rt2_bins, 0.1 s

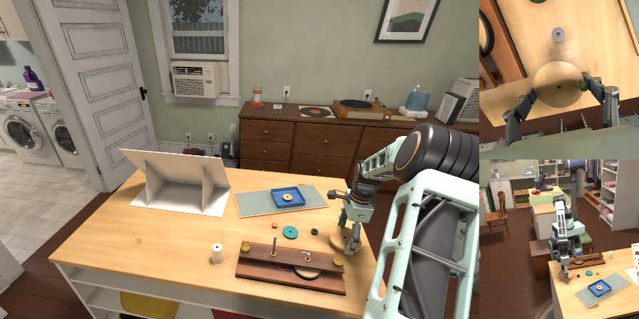R 529 -271 33, 0 1 -100, 98 -21 -1, 109. Base. Camera 10 131 685, 85 -4 -52, -4 -100 0

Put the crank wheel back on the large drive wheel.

0 123 136 142 128 128 128 76 128 128 128
